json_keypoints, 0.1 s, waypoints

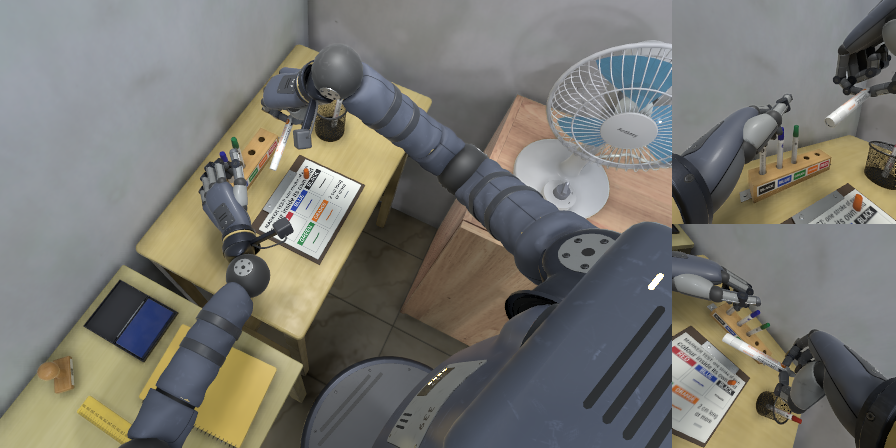R 601 -225 221, 7 -26 -96, 92 39 -3, 0, tips 17 36 105, 19 56 108, 7 45 63, -10 42 56, -22 42 51. L 617 -104 135, 47 -70 -54, -84 -15 -53, 0, tips 64 -96 80, 22 -69 99, 5 -72 105, -13 -67 99, -30 -59 85. Base. Camera 192 112 869, 28 -34 -90, -72 -70 4
{"right": {"points": [592.0, -194.1, 336.2, 591.8, -229.2, 221.0, 610.2, -221.5, 220.3], "thumb": [17.2, 35.5, 105.2], "index": [18.5, 56.4, 107.9], "middle": [6.8, 44.5, 62.9], "ring": [-10.2, 42.0, 56.3], "little": [-21.7, 41.7, 51.2]}, "left": {"points": [561.5, -19.9, 199.7, 609.0, -105.4, 129.6, 625.8, -102.4, 140.1], "thumb": [64.3, -95.8, 79.7], "index": [22.3, -69.2, 99.1], "middle": [5.1, -72.0, 104.8], "ring": [-12.6, -66.6, 99.4], "little": [-30.2, -59.1, 85.4]}, "base": [0.0, 0.0, 0.000]}

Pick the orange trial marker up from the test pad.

{"right": {"points": [593.0, -190.8, 340.8, 590.3, -229.0, 226.6, 609.7, -224.4, 226.4], "thumb": [21.1, 58.0, 90.5], "index": [24.3, 33.3, 90.0], "middle": [6.8, 44.6, 62.9], "ring": [-9.5, 41.4, 56.9], "little": [-20.8, 40.4, 52.2]}, "left": {"points": [560.6, -20.1, 199.2, 609.1, -105.9, 130.0, 625.8, -102.7, 140.6], "thumb": [63.9, -95.9, 79.4], "index": [22.1, -68.8, 98.9], "middle": [5.1, -72.1, 104.9], "ring": [-12.1, -66.6, 99.9], "little": [-30.6, -58.4, 84.9]}, "base": [0.0, 0.0, 0.001]}
